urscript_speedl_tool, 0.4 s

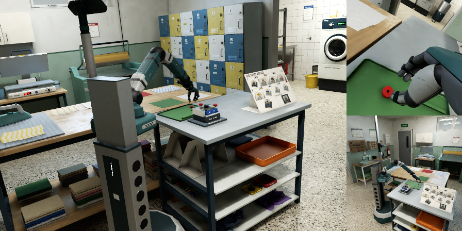R 104 551 2169, -17 95 24, 83 0 56, 32, tips 15 24 124, 24 71 125, 7 70 125. Base. Camera 624, -2 29 96, 100 8 0

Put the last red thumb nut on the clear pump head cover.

speedl(in_tool([0.003, -0.001, 0.022, 0.01, 0.00, -0.03]), a=5)
rq_move(171)
set_thumb([0.000, 0.000, 0.000])
set_index([0.000, 0.000, 0.000])
set_middle([0.000, 0.000, 0.000])
set_base([0.000, 0.000, 0.000])
